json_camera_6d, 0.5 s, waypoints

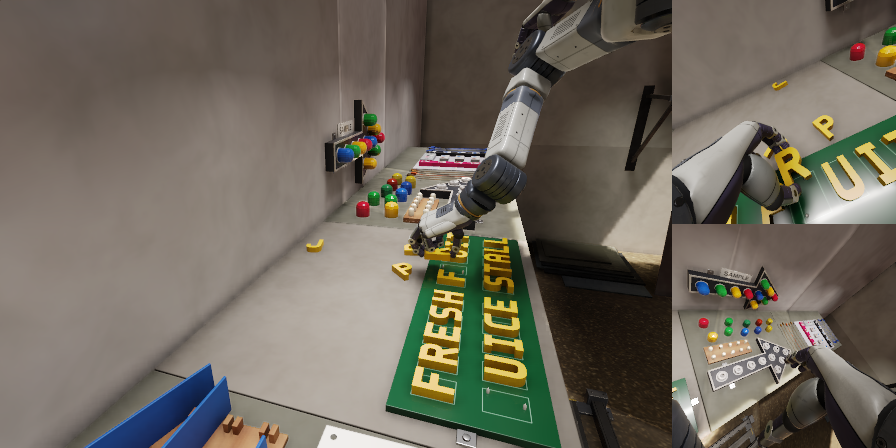R 486 -408 932, 3 94 34, -25 -33 91, 96, tips 15 -12 123, 21 106 124, 4 106 125, -13 107 122, -28 104 102. L 226 60 844, 12 81 57, 95 8 -32, 51, tips 15 -14 124, 24 -81 125, 7 -79 125, -10 -42 56, -22 -42 51. Base. Camera 413, -3 -94 -34
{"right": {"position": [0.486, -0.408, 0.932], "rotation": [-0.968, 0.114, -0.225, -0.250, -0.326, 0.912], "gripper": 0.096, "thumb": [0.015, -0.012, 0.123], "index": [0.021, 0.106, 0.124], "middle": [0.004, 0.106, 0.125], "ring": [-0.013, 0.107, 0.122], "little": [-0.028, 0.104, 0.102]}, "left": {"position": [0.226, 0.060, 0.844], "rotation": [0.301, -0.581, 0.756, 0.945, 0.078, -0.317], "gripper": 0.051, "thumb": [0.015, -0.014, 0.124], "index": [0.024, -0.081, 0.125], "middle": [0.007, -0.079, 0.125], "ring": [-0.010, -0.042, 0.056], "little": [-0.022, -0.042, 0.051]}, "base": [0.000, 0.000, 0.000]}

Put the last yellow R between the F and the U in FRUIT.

{"right": {"position": [0.486, -0.408, 0.932], "rotation": [-0.968, 0.113, -0.225, -0.250, -0.326, 0.912], "gripper": 0.096, "thumb": [0.015, -0.012, 0.123], "index": [0.021, 0.106, 0.124], "middle": [0.004, 0.106, 0.125], "ring": [-0.013, 0.107, 0.122], "little": [-0.028, 0.104, 0.102]}, "left": {"position": [0.261, 0.075, 0.842], "rotation": [0.424, -0.568, 0.705, 0.891, 0.124, -0.437], "gripper": 0.036, "thumb": [0.016, -0.030, 0.122], "index": [0.023, -0.071, 0.124], "middle": [0.006, -0.073, 0.124], "ring": [-0.011, -0.042, 0.056], "little": [-0.022, -0.042, 0.051]}, "base": [0.000, 0.000, 0.000]}
